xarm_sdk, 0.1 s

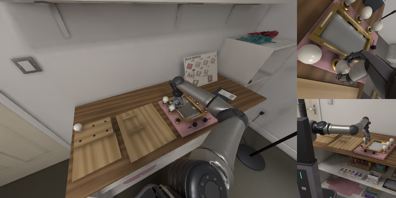R 368 -492 87, 25 41 -88, -56 -68 -48, 39, tips 12 13 105, 20 65 105, 5 65 106, -8 36 46. Base. Head -40 43. Camera 113 -57 603, 56 -47 -68, -64 -76 0
arm.set_servo_cartesian([367.8, -492.4, 87.3, -151.4, 3.4, -37.6])
arm.set_gripper_position(408)
arm.move_thumb(11.6, 13.4, 104.6)
arm.move_index(19.8, 64.9, 105.1)
arm.move_middle(4.7, 64.6, 105.6)
arm.move_ring(-8.2, 36.0, 46.5)
base.move(0.0, 0.0, 0.0)
head.move(-40.1, 42.9)

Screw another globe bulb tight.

arm.set_servo_cartesian([367.1, -490.8, 87.1, -151.7, 3.9, -70.4])
arm.set_gripper_position(257)
arm.move_thumb(12.1, 17.9, 104.1)
arm.move_index(19.8, 61.9, 105.1)
arm.move_middle(4.7, 61.6, 105.1)
arm.move_ring(-8.1, 35.6, 46.8)
